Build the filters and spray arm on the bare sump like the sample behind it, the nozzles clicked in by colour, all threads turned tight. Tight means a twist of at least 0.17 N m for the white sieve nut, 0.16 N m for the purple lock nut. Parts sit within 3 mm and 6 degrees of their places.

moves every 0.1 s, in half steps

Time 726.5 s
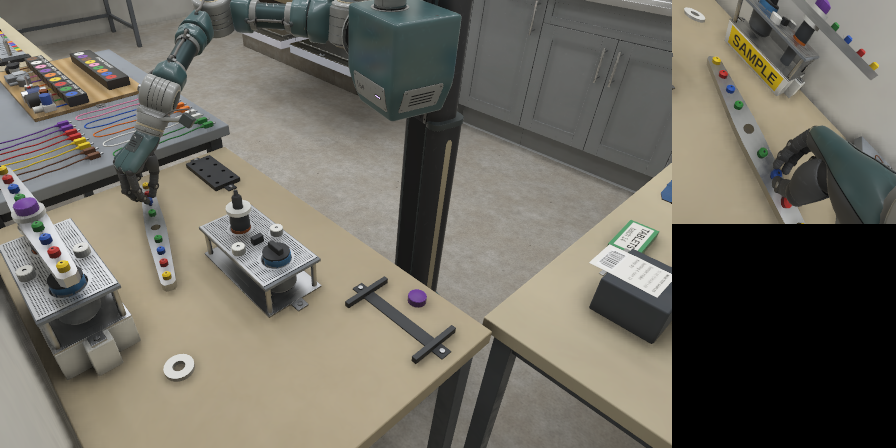C537 R393651479501600500443500418007t515535624i524557626m506557626r490540565l478539559e424579577

Rt500499500i500499500m500494500
Rt500499500m500494500
Rt500504499i499497499m500499499
Rt501507498i499495499m500499498r500501498l501500498
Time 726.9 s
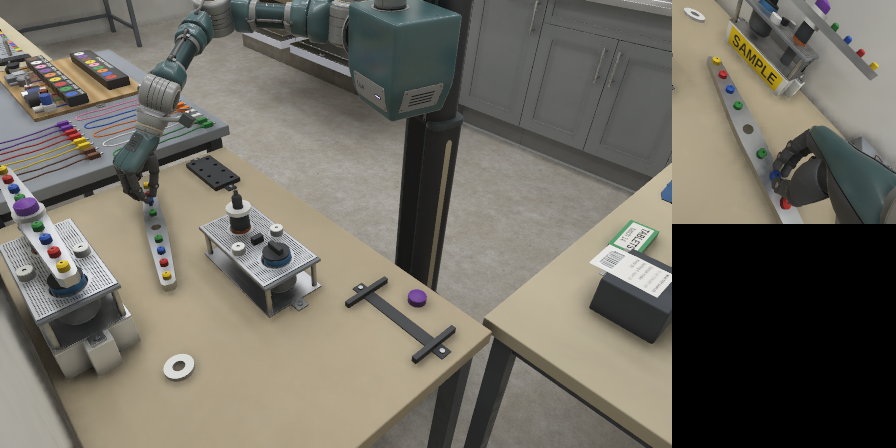C537 R393651479500600500443500418005t515535625i524555626m507554626r490540565l478539559e424579577

Ri499496499r500500497
Rm499497499l501500497
Rt500504499r499500497l500501498
hold
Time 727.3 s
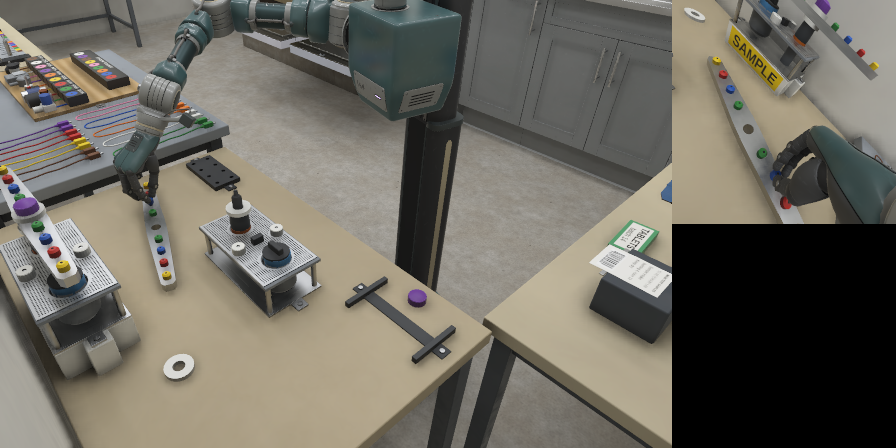C537 R393651479501600500443500418002t515536624i524555626m506553625r490540562l479540556e424579577

hold
hold
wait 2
R503504500i500496499m500499499r500501499l500500499
R503506500
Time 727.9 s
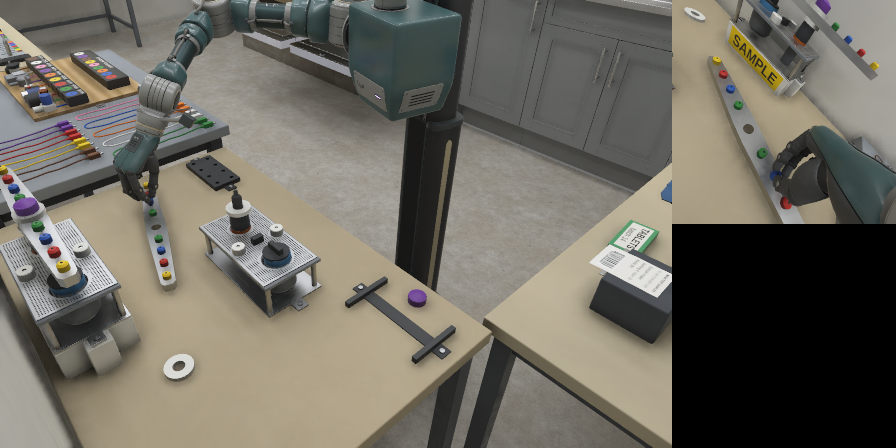C537 R393651479500600500443500418002t514536624i524554626m506553625r490541561l478540555e424580577

R503506500
Rt501505499
Rt501506499r500500499
Rl501501499
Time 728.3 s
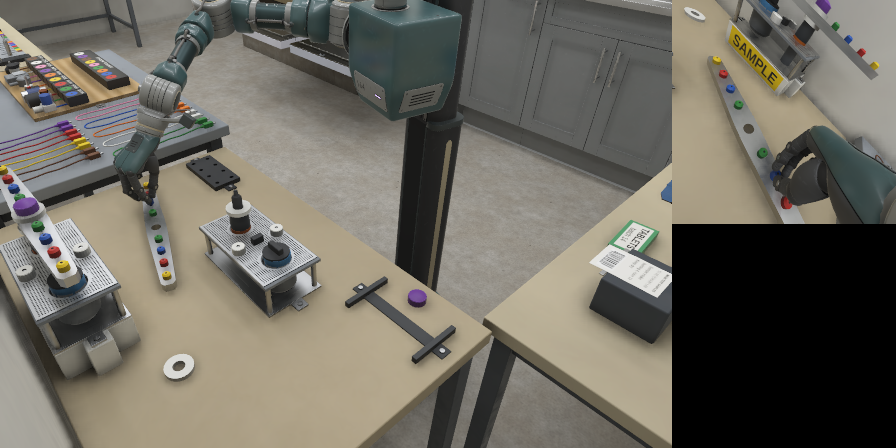C537 R393651479500600500443500418002t514537624i524554626m506553625r490541560l478540555e424580577

Ri498496498r500501499
R501510502
R502516503
hold
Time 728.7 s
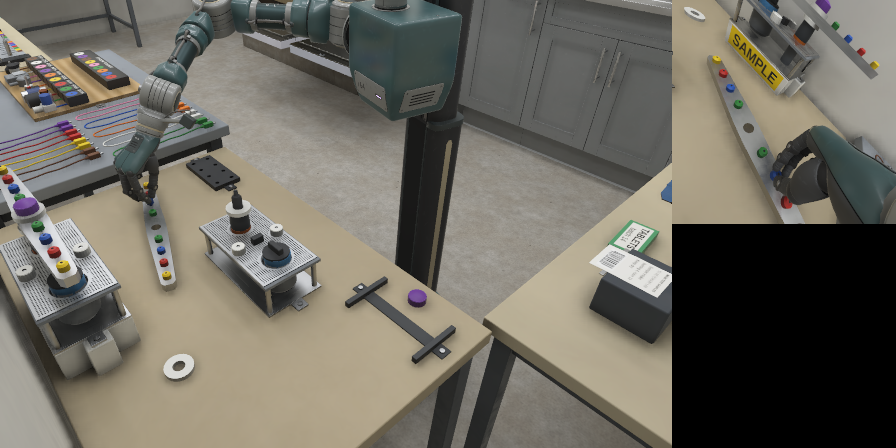C537 R393651479500600499443499418002t513537624i524554625m506554625r490542559l479541554e424580578

R504514502
hold
hold
R504520502
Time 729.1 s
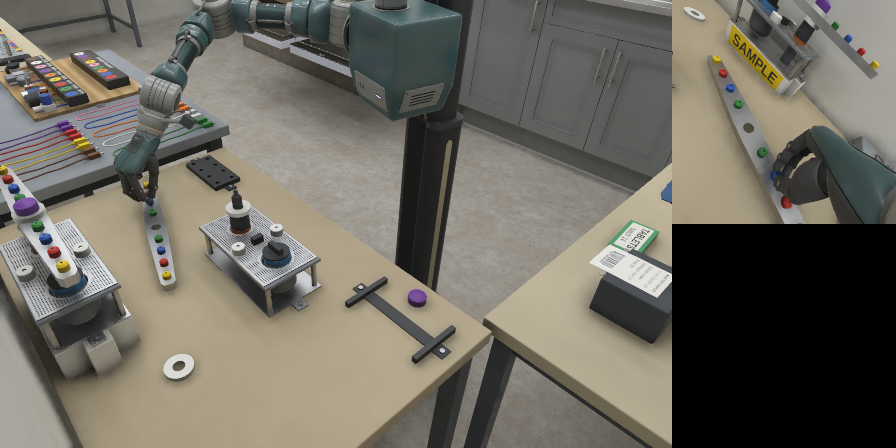C537 R393651479500600499443499418002t513537624i523554625m506554625r490542559l479541554e424580578

R506524501t503505499
hold
hold
R504520502
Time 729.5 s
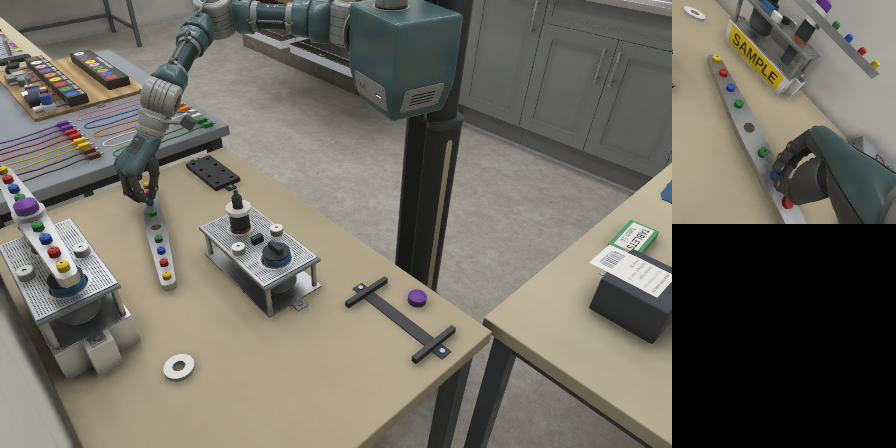C537 R393652479500600499442499418002t513536624i523553625m506554625r490542559l479541554e424581577

Rt504506498
hold
R504524502t503506498i500497499e499502496
R507528502
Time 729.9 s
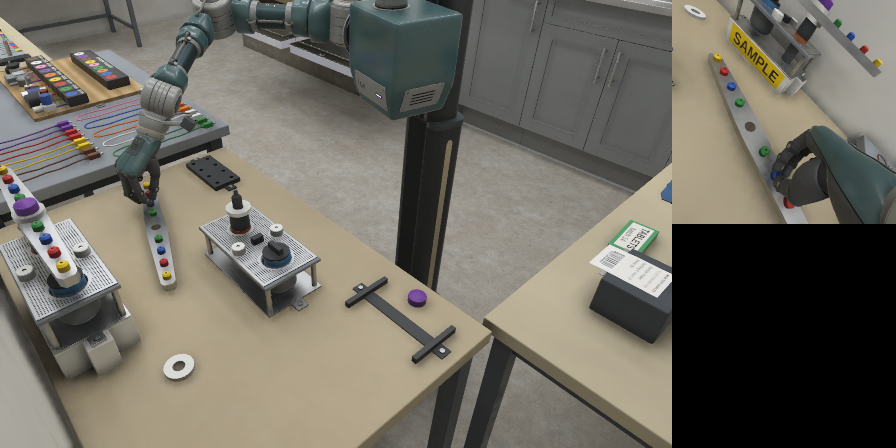C537 R393653479500600499443499418002t513536624i524553625m506553625r490542559l479541554e424580577

hold
R505522503
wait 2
R504506502
R503492500
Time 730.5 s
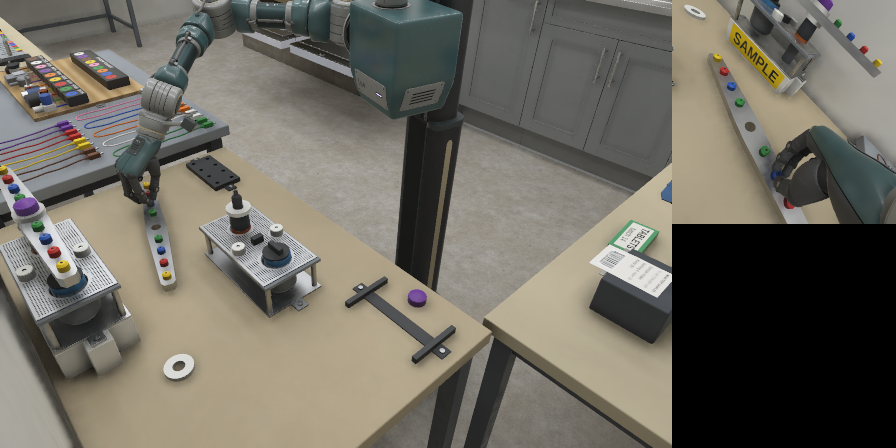C537 R393653479500600499442500418002t513536624i524553625m506554625r490542559l479541554e424580577

R503490498
hold
Rt501503499i499499500
hold
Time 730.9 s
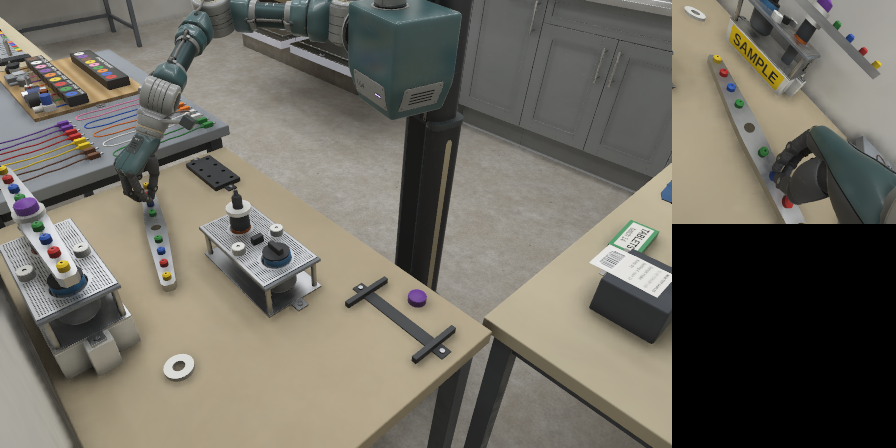C537 R393652479501600500443500418000t515541623i523551625m506552624r490542559l479541554e424579577

hold
R505492491501508502500t500493501i501507501m501507501r500499501l501499501
R511484478501516502500t500480502i503520502m501520502r500500503l501499504
R520484464500526500500t500472502i501525501m500528501r500499506l500500503
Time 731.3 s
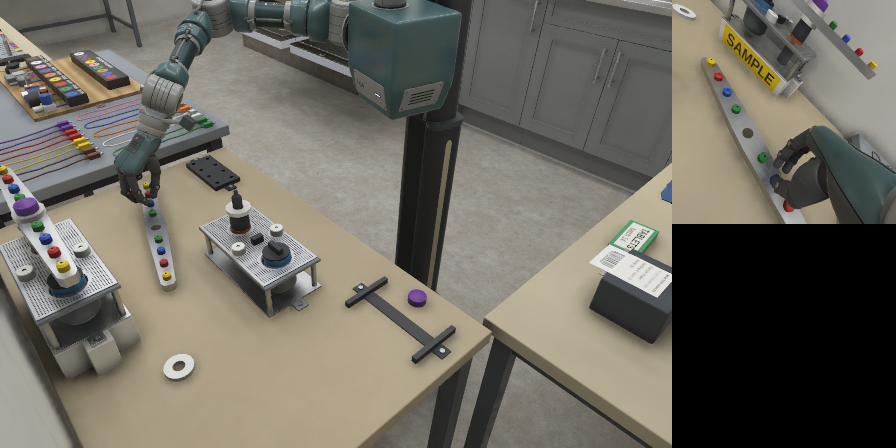C537 R394650476500600500437500423019t515530624i525563626m507565626r490541561l479540556e423579575

R524494456500534500500t500477501i499524500m500523500r500499505l500500503
R524498450500538500500
R523500449500538503500i499507499l500500501e498498433
R524498450500538503500r500500501l500499501e500500426
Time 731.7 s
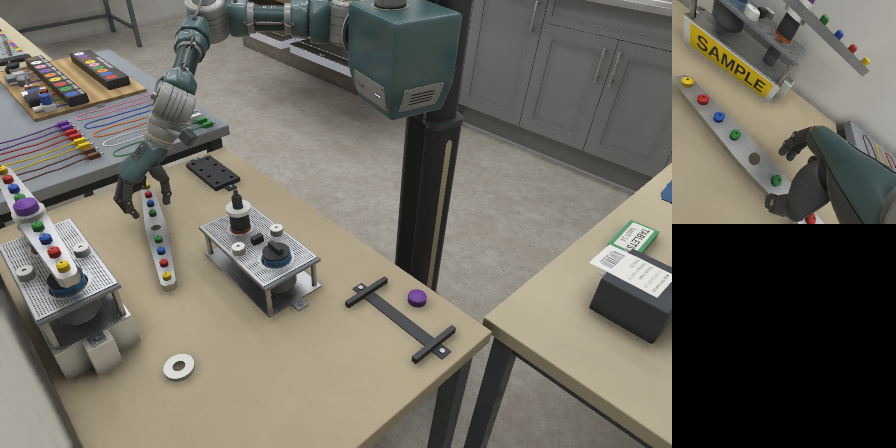C537 R398649466500600500418500442055t515512625i523582626m506582626r490540566l479540558e423579564

R524500453501538502500e503506426
R520506458500532500500e506510434
R515510468500524500500l500500501
R509506483500514500500
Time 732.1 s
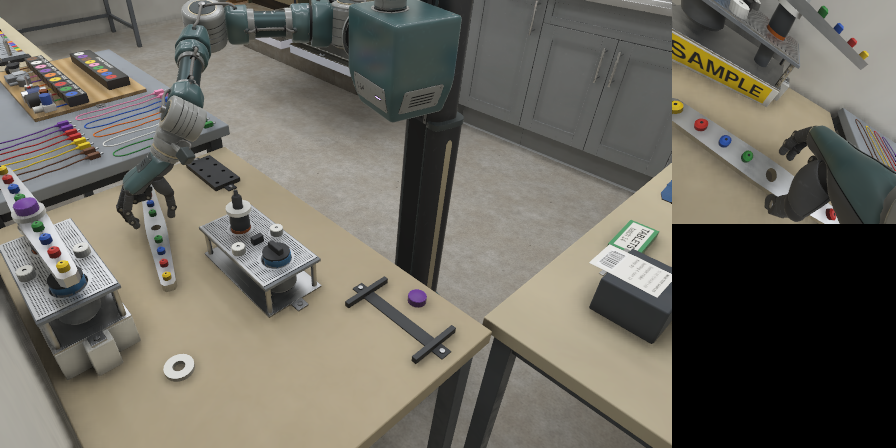C537 R402651459500600500408500461056t515511625i523582625m506582625r490540566l478539559e423580551

R505498493
hold
hold
hold
hold
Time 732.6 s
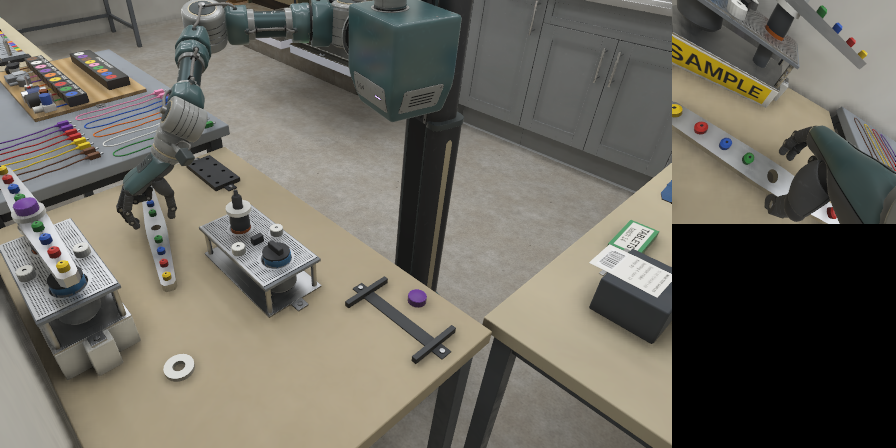C537 R402651458500600500408500462056t515511625i523582625m506582625r490540566l478539560e424580549

R502516499
R502532496500498500500
R502536496
R502526499
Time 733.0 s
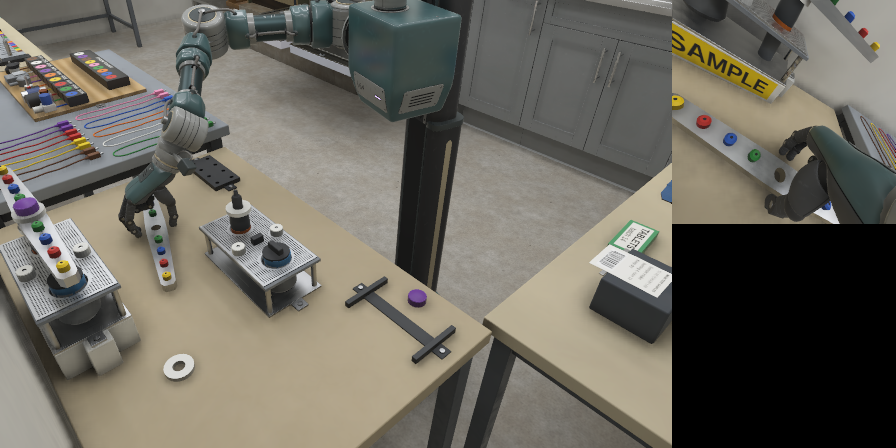C537 R402657458500600500408500461056t515511625i523582625m506582625r490540566l478539560e424583548

R503514500
hold
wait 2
Rt500505500i500494500m500494500
Rt500511500i500489500m500489500
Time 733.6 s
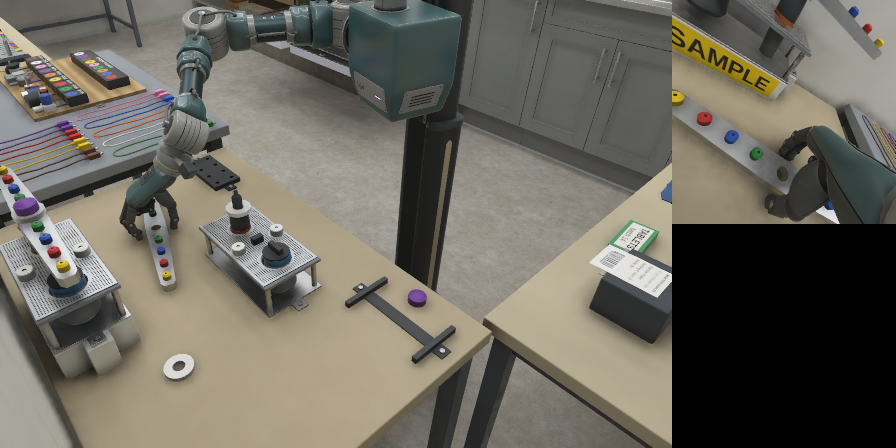C537 R402658458500600500408500461054t515512625i523581625m506582626r490540566l478539560e424585548

Rt500512500i500488500m500488500
Rt500502499i500499500m500499499
Rt500506499i500498500m500497499r500500498l501500499
Rt501513497i499495499m500495498r500500497l501500497
Rt501517497i499492499m500492498
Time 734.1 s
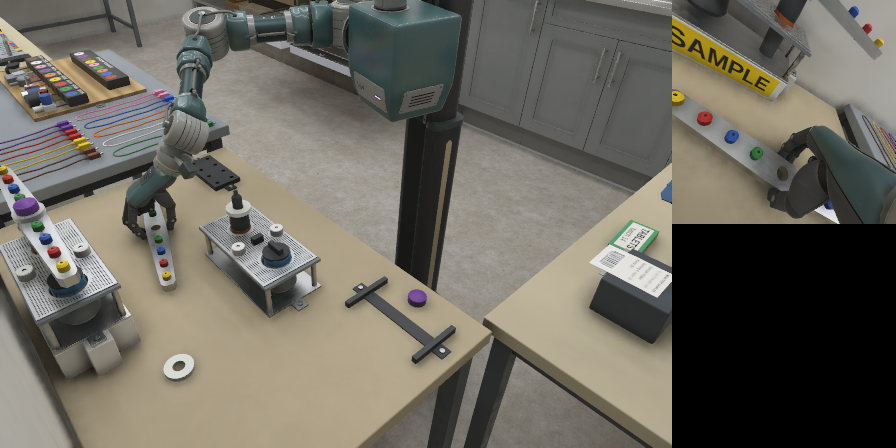C537 R402658458500600500408500461038t515520624i524573625m506573625r490540565l479539558e424585548

Rr500500497
Rt501517496i500491498m499490497r500500497l501500498
Rl501500498
Ri499491498r500500497l500500498
Rm500491498r500500497l500500498
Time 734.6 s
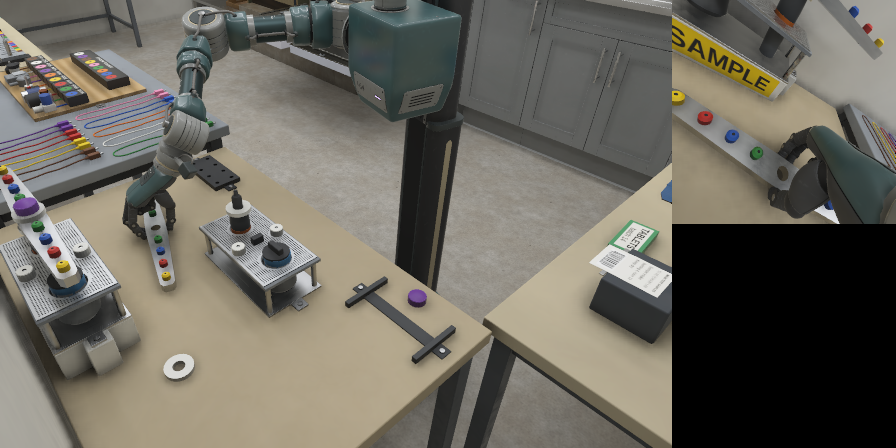C537 R402658458500600500408500461037t515521624i524573625m506573625r490540560l479540555e424585548

hold
R503494500r500501497l500501498
R502488499
R502478499
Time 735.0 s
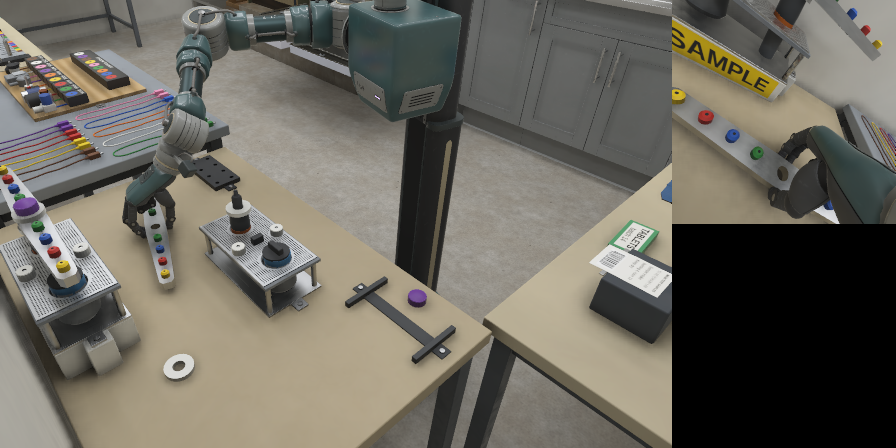C537 R402657458500600500408500461037t515521624i523573625m506573625r490541557l479541552e424584548

R502468499r499501499l500501499
R503470500
R502482499
Rr500501499l500501499
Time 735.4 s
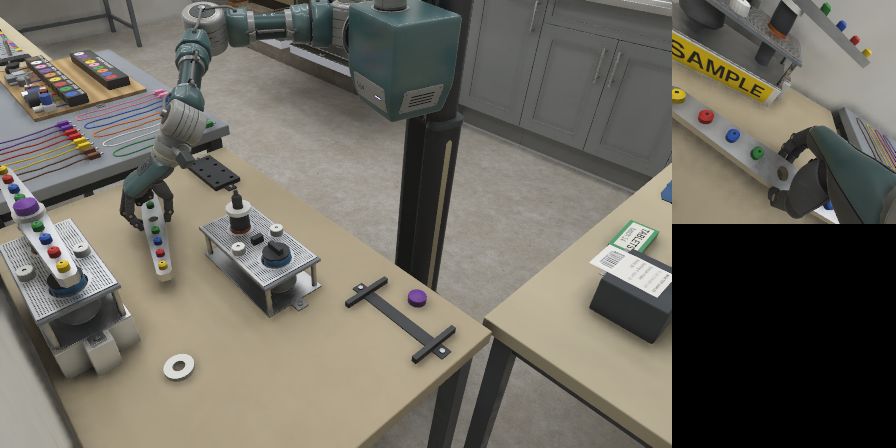C537 R402652458500600500408500461037t515521624i523573625m506573625r490542557l478541552e424582549

hold
hold
R503474500e500482497
R504448499500498500500e501466504
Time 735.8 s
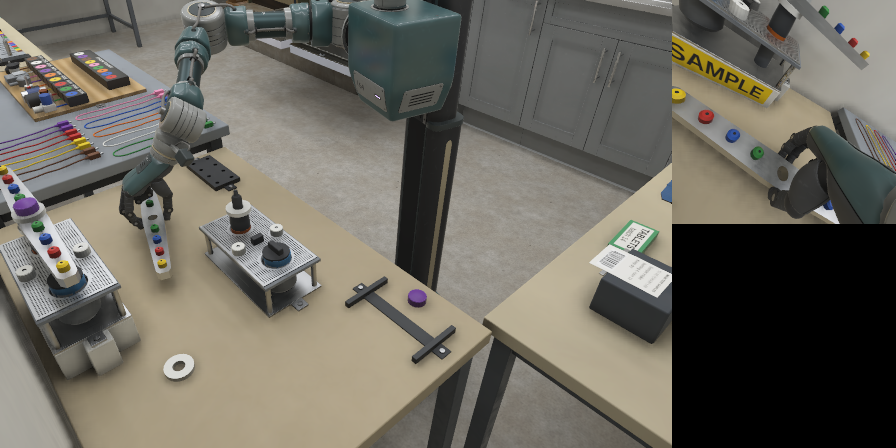C537 R402651458500600500408500461037t515521624i523573625m506573625r490542556l478542551e424581549

R506418498500492500500
R515402496500488500500
R523388490500488500500
R537392486501488502500e509444498
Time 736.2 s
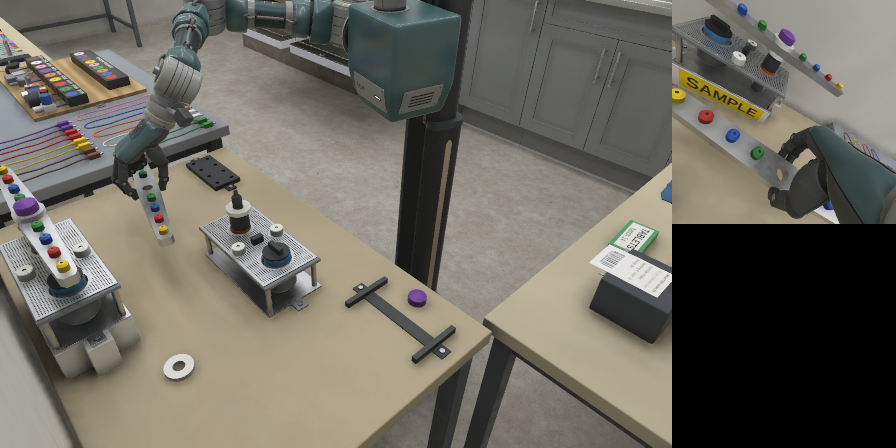C537 R405629457500600500411500454037t515521624i523573625m506573625r490542556l478542551e424571552

R557404478501488502500e511446488
R573416470500488500500e514454479
R591442463502486499500e513468469
R601464460500486500500e515476458
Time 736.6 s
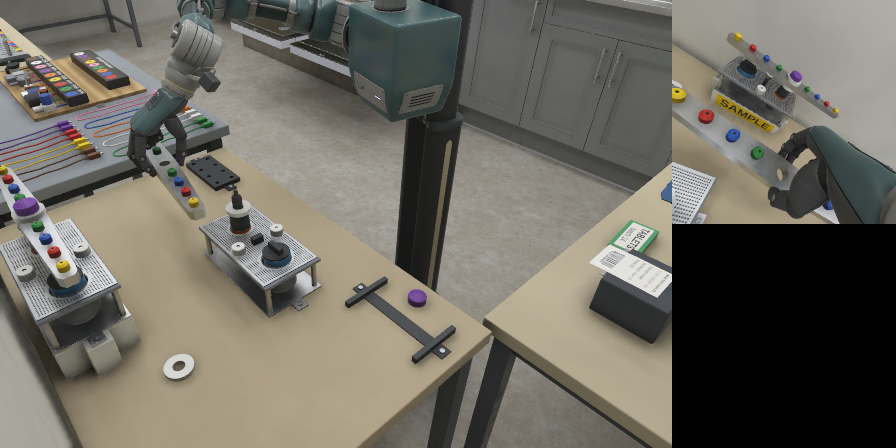C537 R421614451500600500416500445037t515521624i523573625m506573625r490542556l478542551e427561548

R608484460500488500500e517480451
R610494458500488500500
R607500458500486500500
R601506460500488500500
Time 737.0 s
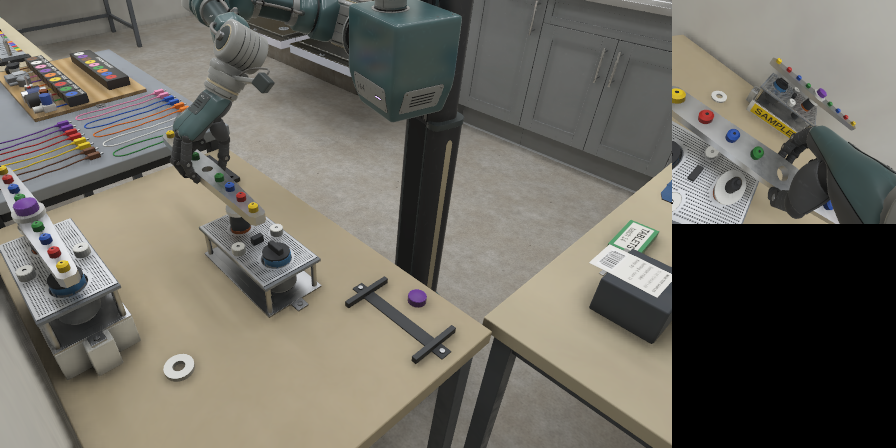C537 R443614442500600500421500438037t515521624i523573625m506573625r490542556l478542551e431558537

R580514469500490500500
R556518481
R527512492499496498500
hold
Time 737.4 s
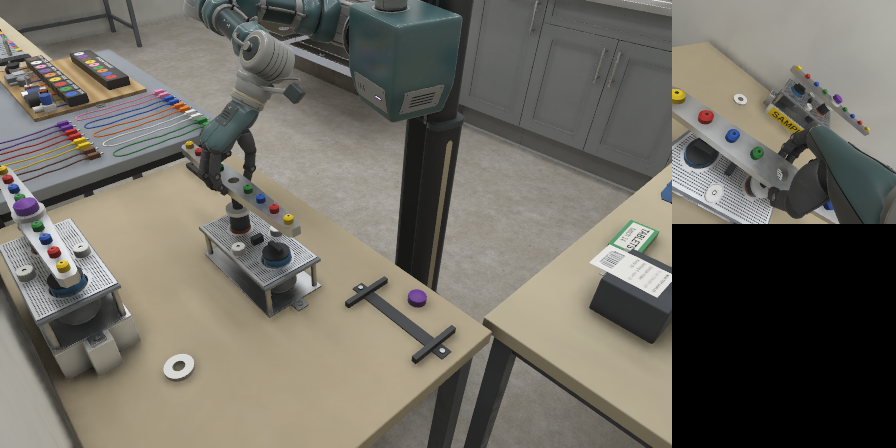C537 R453617439500600500424500435037t515521624i523573625m506573625r490542556l478542551e433559529

hold
hold
hold
hold
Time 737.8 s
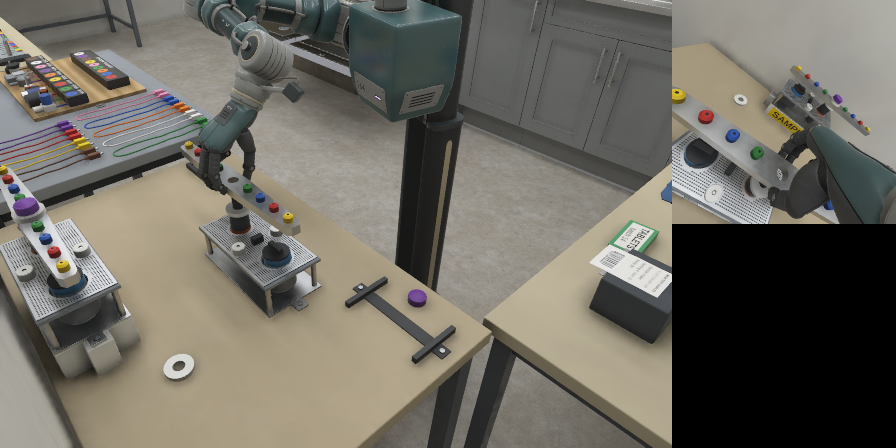C537 R452616439500600499424500435037t515521624i523573625m506573625r490542556l478542551e433559530

hold
R503500500
hold
hold
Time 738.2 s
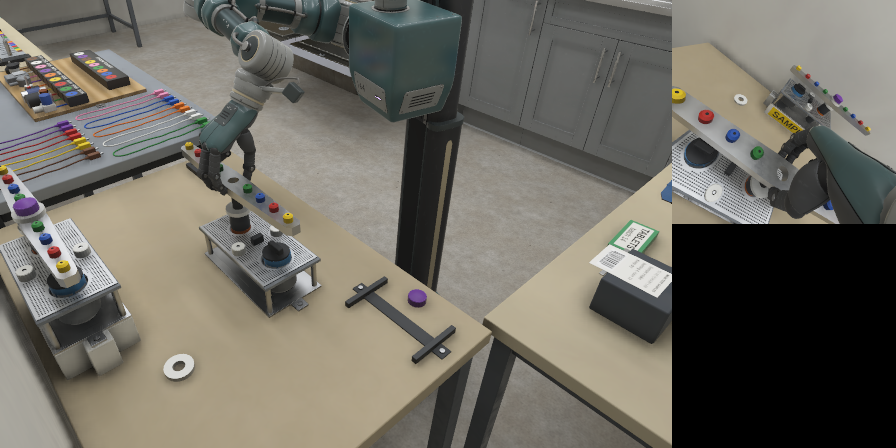C537 R452617439500600499424500435037t515521624i523573625m506573625r490542556l478542551e433559530

hold
R503510500502500503500e503496495
R504520502504498505500
R504526502
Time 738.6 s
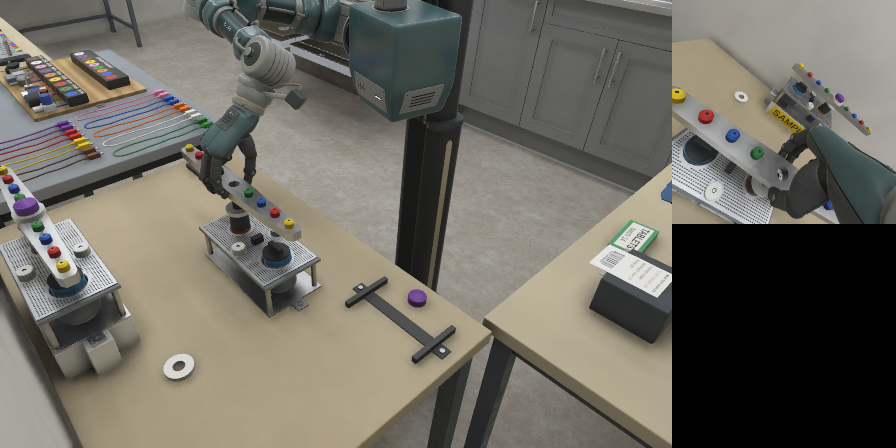C537 R453619439498600501425500434037t515521624i523573625m506573625r490542556l478542551e434559529

R503528500t500517497i500492499m500490497r500501500
R503528500
R503528500
R503524500
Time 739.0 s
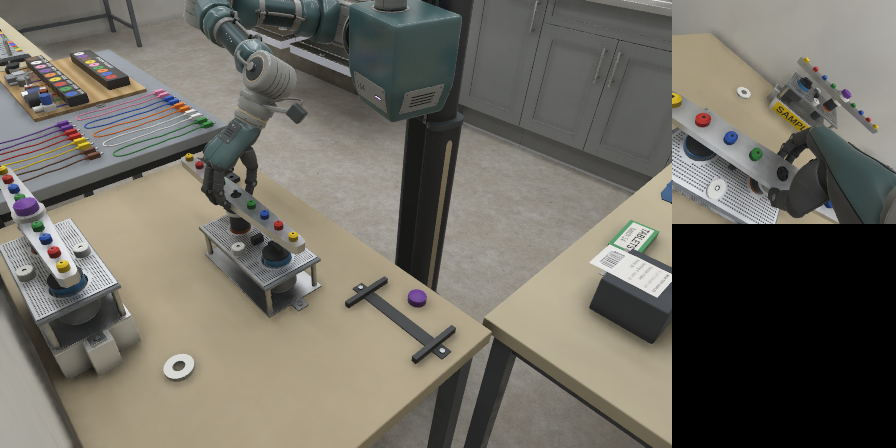C537 R452626439498600501425499434037t514520624i524572626m507573625r490543556l478542551e433562528

R503518500
R503508500
R503502500
hold
